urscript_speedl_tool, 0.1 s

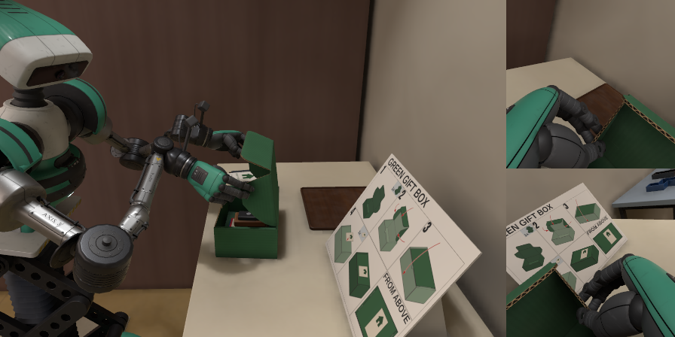R -26 434 890, 78 54 33, 41 -3 -91, 3, tips 18 39 124, 24 59 127, 6 54 125, -10 41 57, -22 41 52. L -8 433 1106, 72 54 -45, -55 4 -84, 4, tips 18 -37 124, 24 -58 127, 7 -53 126, -10 -41 58, -22 -40 53. Base. Camera 626, -1 39 92, 100 1 0

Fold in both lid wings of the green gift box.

speedl(in_tool([-0.030, -0.026, 0.000, -0.02, 0.09, -0.06]), a=5) # right
rq_move(255) # right
set_thumb([0.000, 0.000, 0.000]) # right
set_index([0.000, 0.000, 0.000]) # right
set_middle([0.000, 0.000, 0.000]) # right
set_ring([-0.003, 0.012, -0.006]) # right
set_little([-0.003, 0.006, -0.010]) # right
speedl(in_tool([-0.034, 0.024, -0.006, 0.06, 0.08, 0.01]), a=5) # left
rq_move(255) # left
set_thumb([-0.012, 0.003, 0.001]) # left
set_index([0.000, 0.000, 0.000]) # left
set_middle([0.000, 0.000, 0.000]) # left
set_ring([0.001, -0.008, -0.010]) # left
set_little([-0.001, -0.004, -0.009]) # left
set_base([0.000, 0.000, 0.00])
